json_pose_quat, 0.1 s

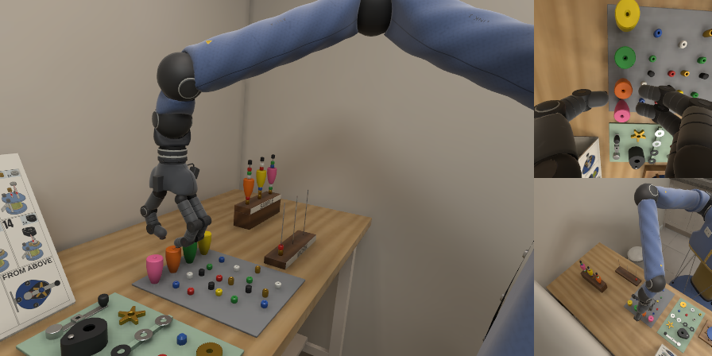R 739 221 76, -1 -1 -100, -88 -48 2, 42, tips 0 -33 159, 15 32 160, -15 31 160. Base. Camera 43 453 393, 81 -54 -22, -54 -84 7
{"arm": {"position": [0.739, 0.221, 0.076], "rotation": [0.007, 0.860, -0.510, -0.003], "gripper": 0.042, "thumb": [0.000, -0.033, 0.159], "index": [0.015, 0.032, 0.160], "middle": [-0.015, 0.031, 0.160]}, "base": [0.000, 0.000, 0.000]}

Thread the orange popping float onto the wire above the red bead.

{"arm": {"position": [0.739, 0.220, 0.070], "rotation": [0.004, 0.860, -0.510, -0.002]}}
